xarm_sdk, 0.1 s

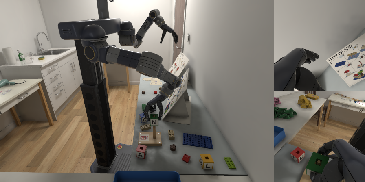R 363 -182 160, 11 -44 -89, -97 -24 0, 42, tips 16 19 124, 24 77 126, 7 77 125, -11 43 56, -22 42 51. L 354 402 481, 0 0 -100, -100 0 0, 96, tips 15 12 123, 21 -106 124, 4 -106 125, -13 -107 122, -28 -104 102. Base. Camera 528 -925 688, -30 86 -42, 95 30 -6
right.set_servo_cartesian([362.9, -182.5, 160.4, 179.8, -27.1, -76.0])
right.set_gripper_position(376)
right.move_thumb(16.1, 19.3, 124.3)
right.move_index(24.1, 76.7, 125.6)
right.move_middle(6.6, 76.8, 125.2)
right.move_ring(-10.5, 43.3, 55.8)
right.move_little(-22.1, 42.0, 50.9)
left.set_servo_cartesian([354.4, 402.2, 481.2, 179.9, -0.1, -90.0])
left.set_gripper_position(850)
left.move_thumb(15.1, 12.1, 123.1)
left.move_index(21.1, -105.7, 124.2)
left.move_middle(4.0, -106.2, 125.3)
left.move_ring(-12.5, -106.9, 121.6)
left.move_little(-28.1, -104.4, 102.2)
base.move(0.0, 0.0, 0.0)

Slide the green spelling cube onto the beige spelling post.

right.set_servo_cartesian([362.9, -183.2, 124.1, 180.0, -27.1, -76.0])
right.set_gripper_position(241)
right.move_thumb(18.4, 43.3, 118.3)
right.move_index(22.9, 64.8, 123.6)
right.move_middle(5.8, 64.1, 122.1)
right.move_ring(-10.6, 42.9, 55.6)
right.move_little(-21.4, 41.1, 50.8)
left.set_servo_cartesian([354.5, 401.8, 481.2, 179.9, 0.0, -90.0])
base.move(0.0, -0.2, 0.0)
